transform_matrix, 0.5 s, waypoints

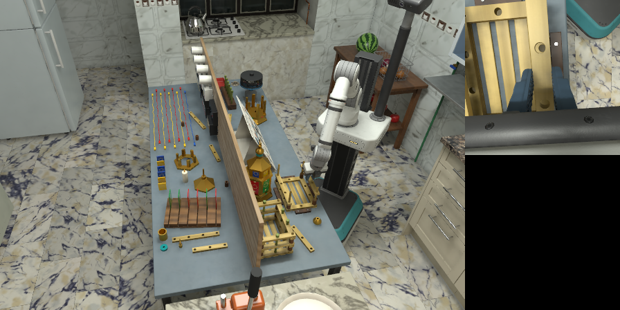R 510 27 112, -21 -22 -95, -73 69 0, 21. Base. Camera 1823 480 1369, -62 -45 -64, -58 81 0
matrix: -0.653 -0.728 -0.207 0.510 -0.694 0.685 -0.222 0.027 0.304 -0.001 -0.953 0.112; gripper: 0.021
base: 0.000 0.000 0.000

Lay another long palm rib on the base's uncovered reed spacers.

matrix: -0.654 -0.728 -0.205 0.510 -0.694 0.685 -0.221 0.026 0.302 -0.002 -0.953 0.066; gripper: 0.013
